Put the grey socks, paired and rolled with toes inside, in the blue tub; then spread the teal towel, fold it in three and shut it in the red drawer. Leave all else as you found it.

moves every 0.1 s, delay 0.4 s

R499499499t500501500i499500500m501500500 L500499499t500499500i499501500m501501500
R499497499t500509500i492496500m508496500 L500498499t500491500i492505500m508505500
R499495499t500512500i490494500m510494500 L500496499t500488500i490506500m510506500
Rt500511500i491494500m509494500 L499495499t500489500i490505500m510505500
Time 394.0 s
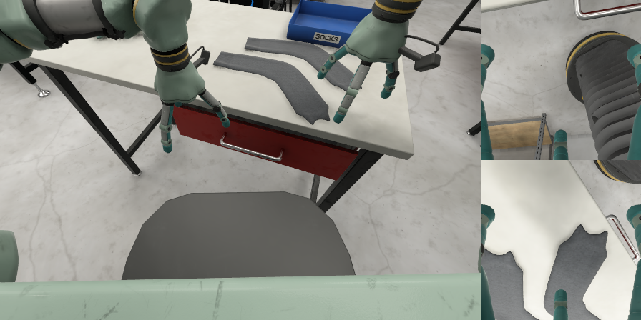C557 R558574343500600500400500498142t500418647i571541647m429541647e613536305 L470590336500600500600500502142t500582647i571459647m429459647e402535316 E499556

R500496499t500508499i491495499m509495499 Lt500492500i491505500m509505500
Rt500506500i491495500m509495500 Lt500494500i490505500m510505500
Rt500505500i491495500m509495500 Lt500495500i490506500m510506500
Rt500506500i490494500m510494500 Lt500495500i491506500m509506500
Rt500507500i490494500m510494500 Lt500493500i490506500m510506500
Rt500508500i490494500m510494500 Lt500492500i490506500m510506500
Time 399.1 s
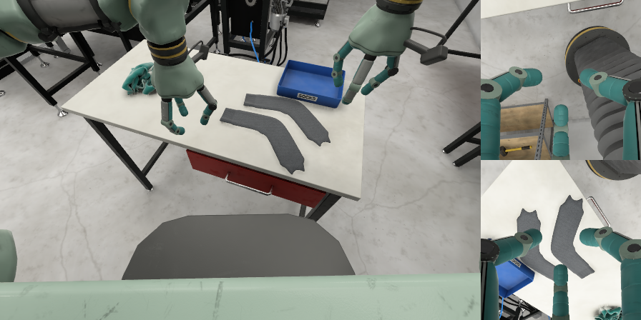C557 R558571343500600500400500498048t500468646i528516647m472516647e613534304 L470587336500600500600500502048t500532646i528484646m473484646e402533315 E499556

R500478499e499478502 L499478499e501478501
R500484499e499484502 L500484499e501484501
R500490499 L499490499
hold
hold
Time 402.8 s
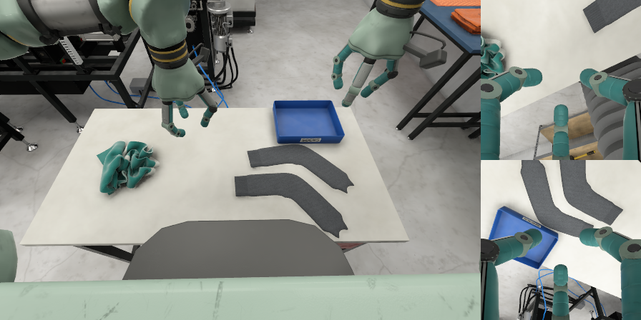C557 R558572342500600500400500498048t500468646i528516647m472516647e613534304 L470588335500600500600500501048t500532646i528484646m472484646e403533315 E499556

hold
hold
hold
hold
hold
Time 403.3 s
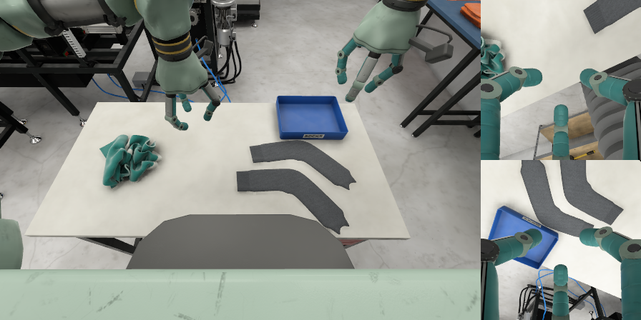C558 R559572342500600500400500500048t500468646i528516647m472516647e614534302 L471588336500600500600500500048t500532646i528484646m472484646e404533317 E500557

R500502499500497500500t500502499i497498499m503498499 L501502500500497500500t500498500i498501500m502501500
R502506498500494500500t500508498i490494497m510494497 L503505501500494500500t500491497i489506496m511506496
R506513496500488500500t500503500i496498499m504498499 L508510503500488500500t500497499i496502499m504502499
R509519495501482500500t500508498i490494496m510494496 L512514505500482500500t500490497i488507496m512507496
R513526495501475500500t500497502i504503502m496503502 L516520508500475500500t500504502i505497503m495497503
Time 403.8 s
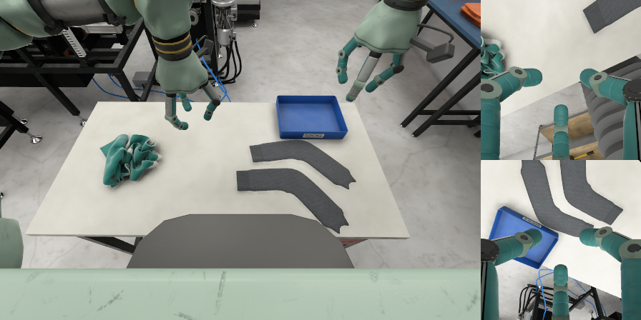C558 R560572342500600500400500500048t500468646i528516647m472516647e614534302 L471587336500600500600500500048t500532646i528484646m472484646e404533317 E500557

R516532495501469500500t500496501i505503502m495503502 L520525510500470499500
R518537494501465499500 L523530512500466499500
R519540494501462499500 L524532513500463499500
R519542493501461499500 L524533513500462499500i501499500m499499500
R519542493501461500500 L525533513500461499500
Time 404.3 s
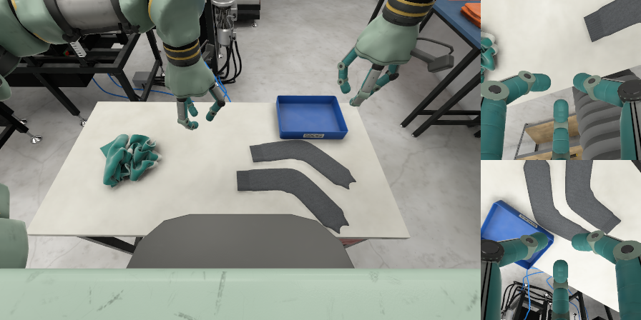C558 R562578341500600500402500482030t500475645i519511644m481511644e617537300 L475592338500600500598500517028t500524644i518490644m482490644e407537319 E500557

R519542493501461500500 L525533513500461499500
R519541493501461500500 L525532513499461499500
R519541493501460500500 L525532513499462500500
R518541493501460499500 L524533513500462500500e530535504
R519541493501460499500 L524533513500462500500
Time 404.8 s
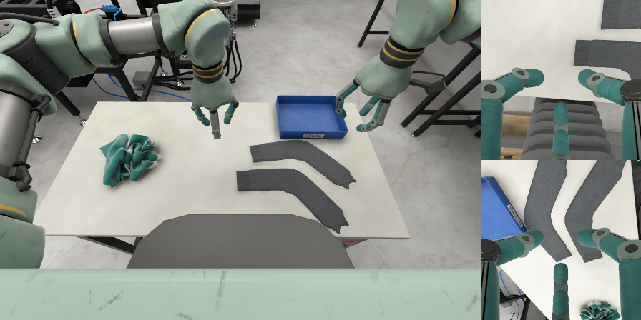C558 R569592339500600501420501440043t500470646i525515646m475515646e624544294 L483604343501600499581500558044t500530647i526485647m474485647e416549324 E500557

R519541493501461500500 L524533513500461499500
R519541493501461500500 L524533513500461499500
R519541493501461500500 L525533513500461499500
R519542494502460500500 L525533513500462499500
R519542494502461500500 L525532513500462499500
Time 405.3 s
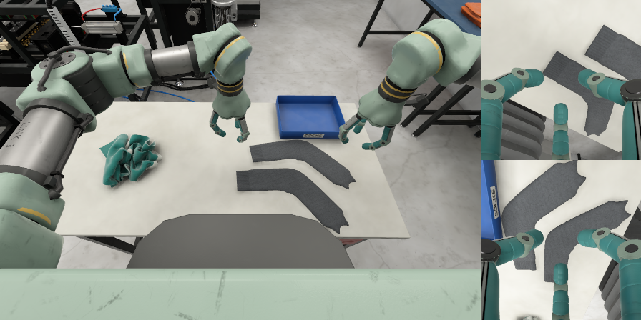C558 R578611337499600502468502405043t500470646i526515646m474515646e629551287 L495619350502600499535501594044t500530647i526485647m474485647e427562326 E500557

R518541493501461500500 L523532513500462500500e534522495
R518538494501463499500 L522530512500464500500e535518495
R516534494501467499500 L520527511500468500500e532513495
R513528495501472499500 L517522509501473499500e527509496
R509521496501479500500 L512517506501479499500
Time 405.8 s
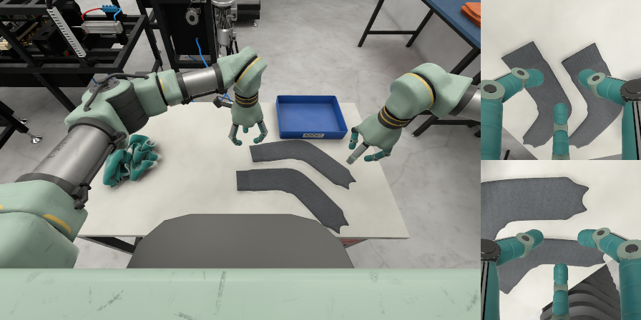C558 R585629335498600503522503403043t500470646i526515646m474515646e632557281 L505632355503600499482502598044t500530647i526485647m474485647e439574325 E500557

R506514497501485500500 L508511504501486500500
R503507498 L504506502500492500500
L502502500500496500500
hold
hold
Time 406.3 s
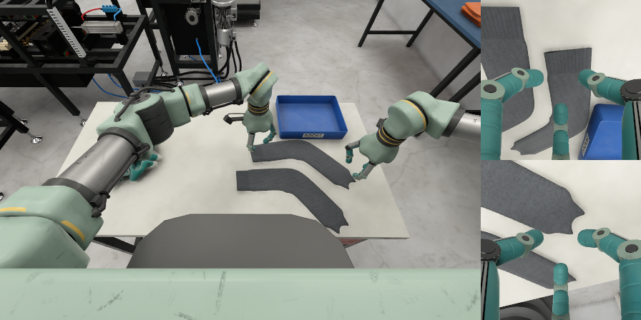C558 R591642333497600503560504420043t500470646i526515646m474515646e633560278 L513643360504600500444502583044t500530647i526485647m474485647e450579324 E500557

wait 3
L498498499
hold
hold
R498505499 L497505499
R497513498 L497513498
R496525497 L495525497
R496534497 L495534497
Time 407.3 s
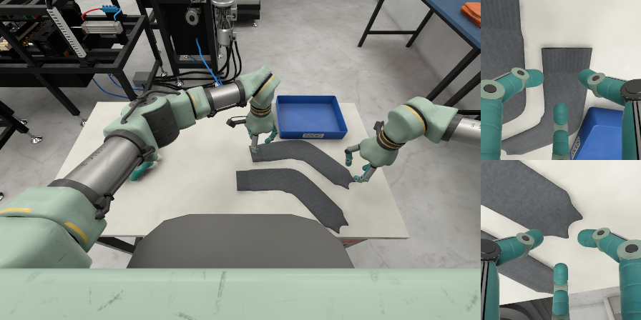C558 R593645333497600503567504426043t500470646i526515646m474515646e633561277 L515645361504600501436502577044t500530647i526485647m474485647e452580323 E500557

R496537497500499500500 L496537497
R497535497 L497535497e508515492
R498526498 L498526498e508510494
R499518498 L499517498501500499500e506506497
R499509499 L499509498
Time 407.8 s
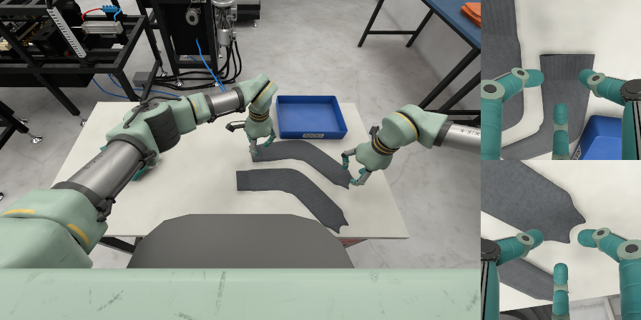C558 R592652333497600503567504426043t500470646i526515646m474515646e632564279 L514652361504600501436502577044t500530647i526485647m474485647e453584322 E500557

hold
hold
hold
R499499499
R499500499 L499500499
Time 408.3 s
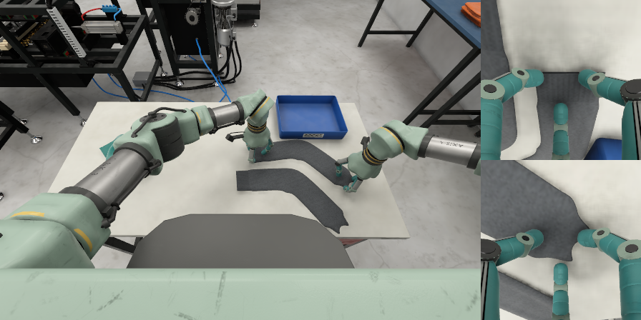C558 R592663332497600503568504427043t500470646i526515646m474515646e630569280 L513662360504600501436502577044t500530647i526485647m474485647e454588319 E500557

R499501499 L499501499
R499502499
R498503499t500503500i498499500m502499500 L499501499t500497500i498501500m502501500
R498502500t500509497i489493496m512493496 L500501499t500492497i490506496m510506496
R497501500500500500500t500519493i477487489m524486488 L501501499t500484494i480512491m521512491
R497500501t500525488i469482481m531482480 L502500499t500476489i471517483m529517482
R496499502t500520490i476486485m524486484 L503499500t500479490i475515484m525515483
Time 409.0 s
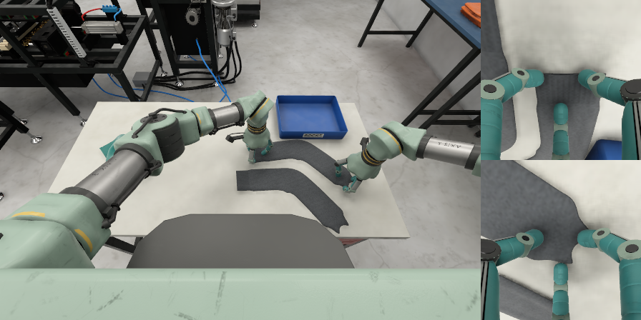C558 R592663333497600503568504427043t500470646i525515646m474515646e630570281 L513663361504600501436502577044t500530647i526485647m474485647e454589320 E500557

R496499502t500513494i484492491m517491490 L503499499t500485493i483510489m517510489
R496500502m517492491 L503499499t500489495i484507491m517508491
R496501501t500514493i483492489m518491489 L503500499t500488495i483507490m518508490
R496501502t500516492i481491488m520490487 L503501499t500486493i481508488m519509488
R496502502t500518491i480490487m521490486 L503501500t500484492i480509488m521510487
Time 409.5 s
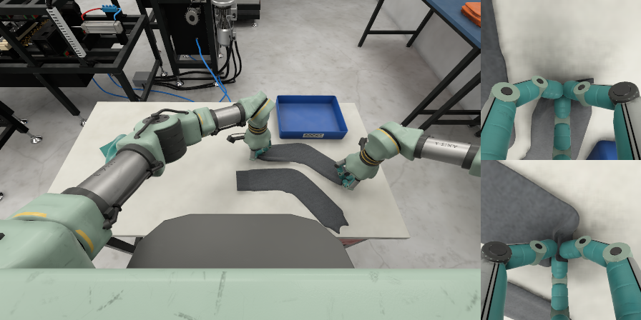C558 R591664333497600503568504427003t500488640i507503638m492503638e629571281 L514664361504600501436502577001t500510639i507498638m492498638e455589319 E500557

R496502502 L503501500t500483491i479509487m522510487
R496502502t500518490i479489486m522489485 L503501500t500482490i478510485m523511485
R496501502i478488485m522488484 L503501500t500481488i477510483m524511483
R496501503 L503501499t500481488m525512482
Rt500518489i478488484m523487483 L503501499i476511483
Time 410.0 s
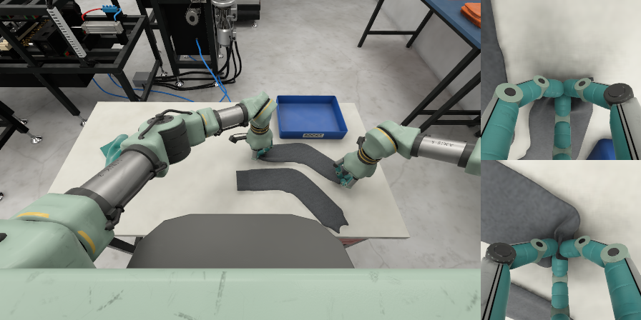C558 R590664335497600503568504427002t500489643i507503640m492503641e629571283 L516664361504600501436502577000t500510643i507499640m492498641e458589319 E500557

R497502501
R498501500
Ri478488483
Li476510482
hold
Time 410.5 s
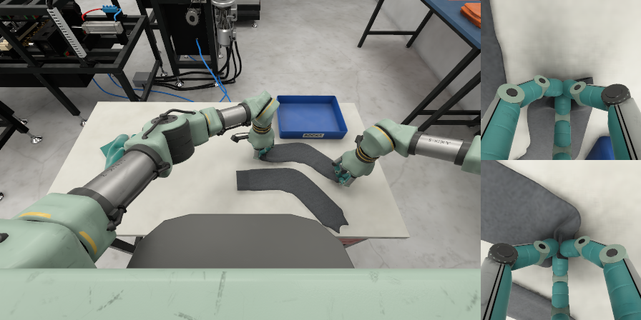C558 R589664336497600503568505427002t500489643i507503641m492504642e628571284 L517664362504600501436502577000t500509643i507499642m493498642e460589319 E500557

hold
Lt500481488
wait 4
R499497499 L499497499
R499492500 L499491499
R500482501 L499482500
R500471501t500519488 L500471501
R501459502 L500460501
R501451502 L500451502
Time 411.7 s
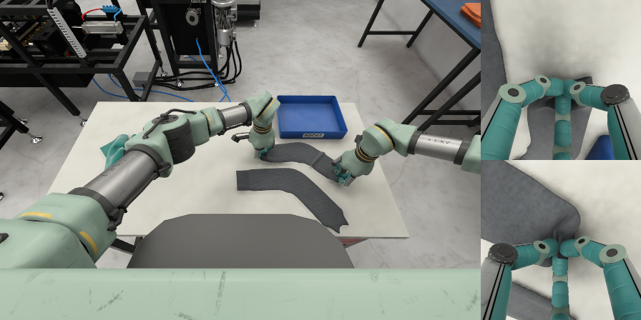C558 R588664336497600503568504427002t500489644i507503642m492503642e628571285 L518664362504600501436502577000t500509644i507500642m493499642e461589319 E500557

R501445501 L500446502
R500444498500501500500 L500443501500501500500
R496446491500503500500 L500446497499503500500
R494451483500505500500 L498450493499505500500
R490459474499506499500 L496459489500506500500
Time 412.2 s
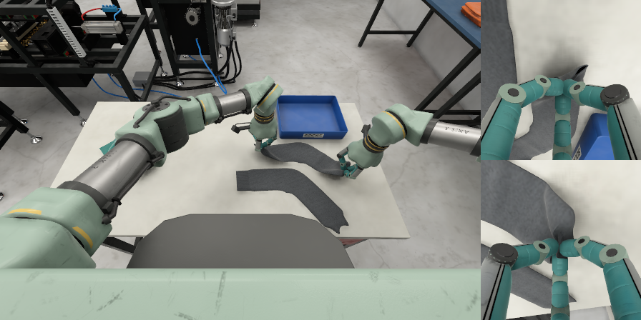C558 R589651337497600503568504427002t500489644i507503642m492503642e630566283 L518651362504600501436502577000t500508644i507500642m493499642e458582322 E500557

R489468469499507499500 L494468486500507500500
R489478471499506500500 L494478487500507500500
R491486477500505500500 L495486490
R494492486 L497492493499503500500
hold
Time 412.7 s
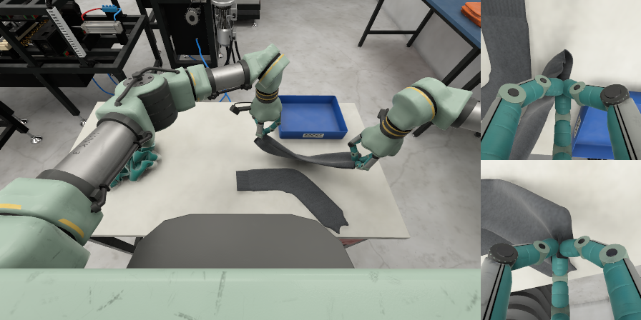C558 R587632332497600504564504423002t500489644i507503642m492503642e633557278 L518631361504600501440502580000t500508644i507500642m493499642e454570326 E500557

hold
R499498498
hold
hold
hold
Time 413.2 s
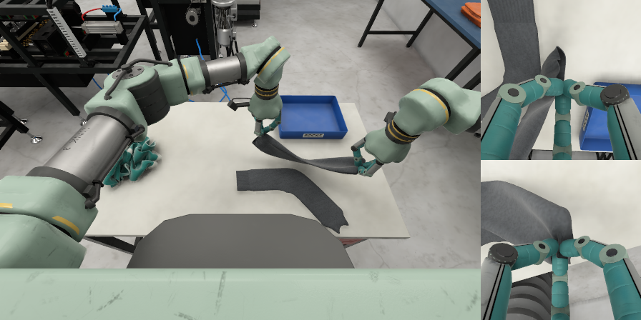C558 R585627325498600504560504420002t500489644i507503642m492503642e636555274 L517627358504600500445502583000t500508644i507500642m493499642e451566327 E500557

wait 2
R497502496 L497502496
R495506492 L495506492
R492513485 L492514486
R489520479 L489521480
R487526474 L487527475
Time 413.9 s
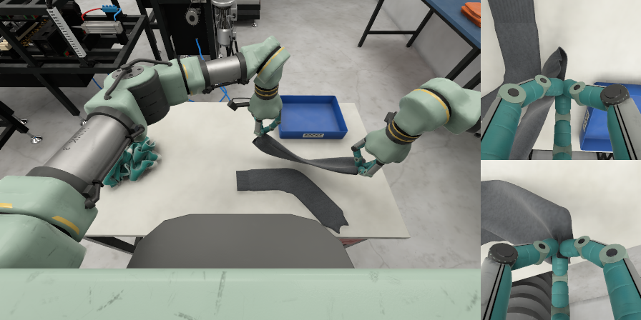C558 R585627325498600504560504420002t500489644i507503642m492503642e636555274 L517627358504600500445502583000t500508644i507500642m493499642e451566327 E500557

R485530471 L485530471
R484532469 L484532469
R484533468e498514501 L484533468e480531490
R484533469 L484534468
R485533470 L484534470
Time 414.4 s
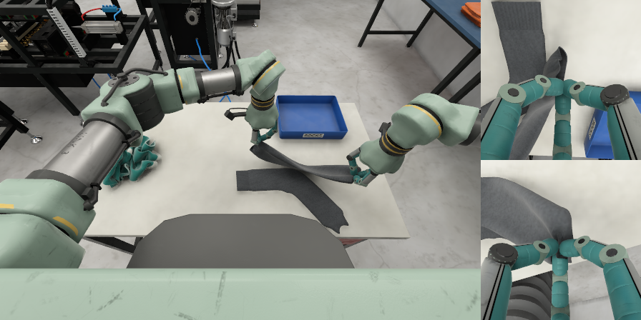C558 R582633319498600504560504420002t500489644i507503642m492503642e636558273 L514633353504600500445502583000t500508644i507500642m493499642e446571326 E500557

R485533471 L486533471
R486533473 L486533473
R487531475 L488531475
R489527478 L489528479
R492521483 L492521483
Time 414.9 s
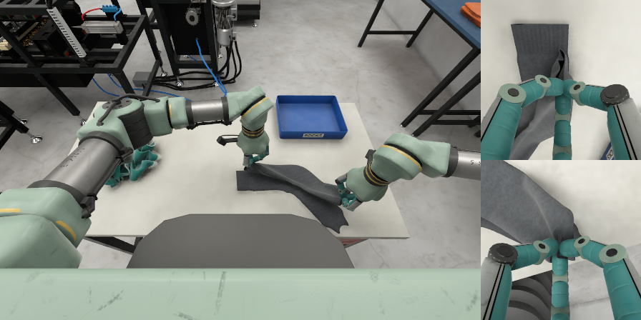C558 R577645309498600504560504420002t500489644i507503642m492503642e635564273 L509645342504600500445502583000t500508644i507500642m493499642e438583323 E500557

R494514488 L494515488e496508495
R496508493 Le498502498
hold
hold
hold
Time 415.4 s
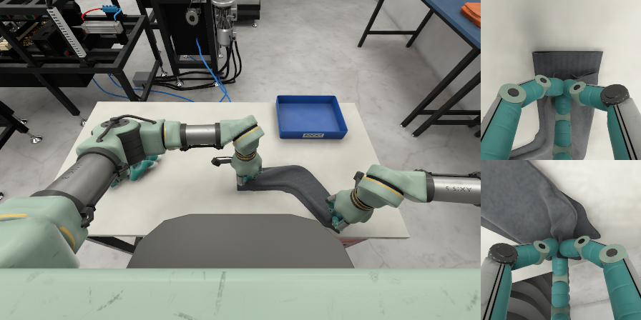C558 R572659298498600503560504420002t500489644i507503642m492503642e633572274 L504659332504600500445502583000t500508644i507500642m493499642e433592318 E500557

hold
L498499499
R500499498t500512493i486493491m515492490 L497499499t500489492i484505489m516506489
R500499497t500497500i502502501m499502500 L496499499t500505500i502495500m499497500
R501499496t500487503i514509505m487509504 L496499498t500516502i514488504m486489504
R502499495t500485503i516511505m484510505 L495499498t500518504i516486505m484488505
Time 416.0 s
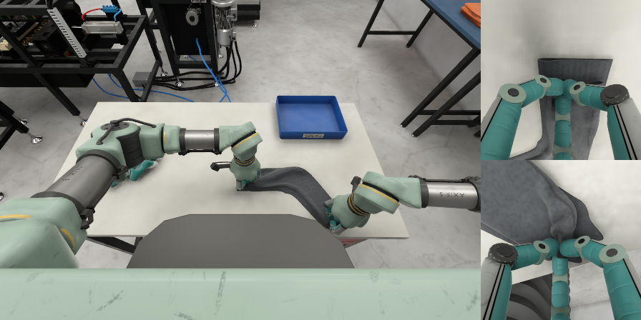C558 R571662297498600504560504420002t500489644i507503642m492503642e633574274 L503662331504600500445502583000t500508644i507500642m493499642e432593318 E500557

R502498495i514509504m486509504 L495499498t500513503i514489504m485490504
R502498495t500495500i506504501m494504501 L494498499i507495502m493496502
R502496495t500499500 L494496499t500501500i502499500m498499500
R502490495 L493490499
R503482495 L492482499m501500500
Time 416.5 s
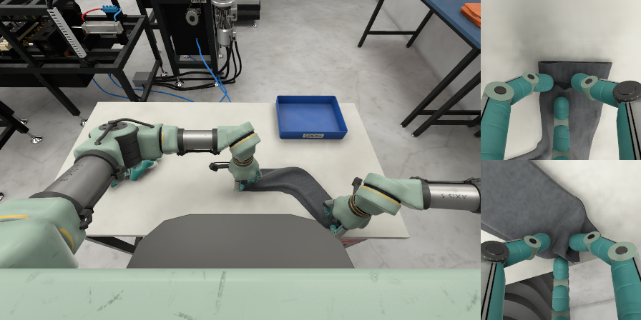C558 R572662296498600503560504420030t500476646i519511646m481511646e633574273 L502662330504600500445502583029t500524646i519489646m481489646e431593317 E500557

R503474495 L486473499
R502471495t500496500i504502500m496502500 L477468498500501500500
R502475497t500492500i508504500m492504500 L462468499500502500500
R501482499501500501500t500492500i507504500 L448473499500503501500
R501490500 L437477499500503501500
